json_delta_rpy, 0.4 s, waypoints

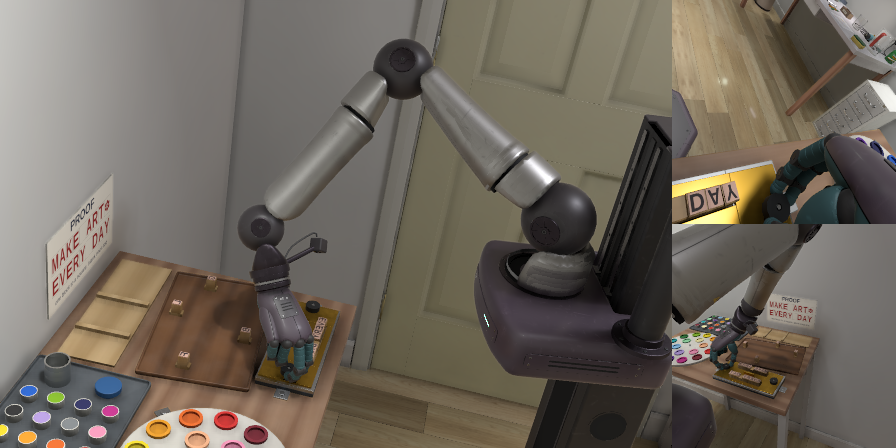R 451 47 34, 0 0 -100, -52 85 -1, 18, tips 16 30 124, 23 63 125, 6 62 125, -10 41 57, -22 41 51. Base. Camera 532 1216 1005, -9 -86 -51, -99 2 14

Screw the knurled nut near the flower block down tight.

{"arm": {"position": {"x": -0.8, "y": -0.2, "z": 0.4}, "rotation": {"roll": 0.5, "pitch": -0.1, "yaw": -57.1}, "grip": 0.03, "thumb": {"thumb_x": 3.0, "thumb_y": 31.0, "thumb_z": -13.0}, "index": {"index_x": -2.0, "index_y": -16.0, "index_z": -6.0}, "middle": {"middle_x": -0.7, "middle_y": -13.8, "middle_z": -6.0}, "ring": {"ring_x": -1.0, "ring_y": 0.9, "ring_z": -1.5}, "little": {"little_x": 0.3, "little_y": 0.1, "little_z": -0.4}}, "base": {"forward": 0.1, "left": 0.0, "turn_left": 0.0}}
